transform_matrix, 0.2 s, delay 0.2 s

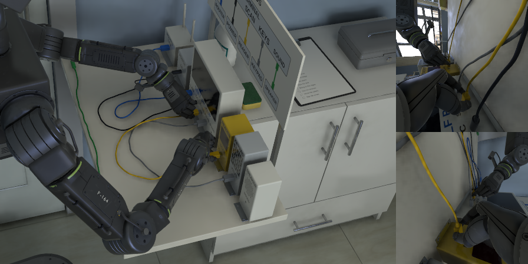R 580 -80 896, 69 -6 -72, 9 100 -1, 6, tips 13 25 104, 13 51 105, 6 38 56, -8 35 50, -18 34 45. L 597 94 896, 70 -5 -72, 12 99 5, 7, tips 13 -25 105, 13 -51 106, 6 -38 54, -9 -36 48, -18 -34 44. Base. Camera -112 -1128 2263, 36 60 -72, 89 -44 9
right matrix: -0.714 0.086 0.695 0.580 0.056 0.996 -0.065 -0.080 -0.698 -0.007 -0.716 0.896; gripper: 0.006; thumb: 0.013 0.025 0.104; index: 0.013 0.051 0.105; middle: 0.006 0.038 0.056; ring: -0.008 0.035 0.050; little: -0.018 0.034 0.045
left matrix: -0.708 0.124 0.695 0.597 0.124 0.991 -0.050 0.094 -0.695 0.051 -0.717 0.896; gripper: 0.007; thumb: 0.013 -0.025 0.105; index: 0.013 -0.051 0.106; middle: 0.006 -0.038 0.054; ring: -0.009 -0.036 0.048; little: -0.018 -0.034 0.044
base: 0.000 0.000 0.000

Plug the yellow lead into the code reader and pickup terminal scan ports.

right matrix: -0.713 0.086 0.696 0.584 0.056 0.996 -0.065 -0.075 -0.699 -0.007 -0.715 0.896; gripper: 0.000; thumb: 0.013 0.031 0.103; index: 0.014 0.046 0.104
left matrix: -0.707 0.123 0.696 0.600 0.123 0.991 -0.050 0.088 -0.696 0.051 -0.716 0.897; gripper: 0.000; thumb: 0.013 -0.030 0.103; index: 0.014 -0.045 0.104; middle: 0.006 -0.037 0.055; ring: -0.009 -0.036 0.049; little: -0.018 -0.034 0.045
